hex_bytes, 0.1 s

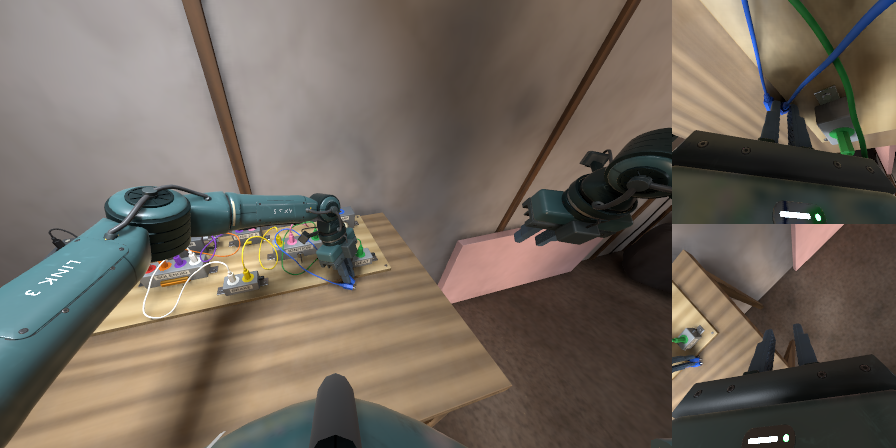R 382 291 329, 10 90 42, 97 1 -26, 26. L 33 479 387, 30 94 -17, 51 -1 86, 12. Base. Head 0 38. Camera 506, 0 62 79, 100 0 0

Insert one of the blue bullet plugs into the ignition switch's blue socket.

800800800800800800C26800800800800800800FEF800800800800800
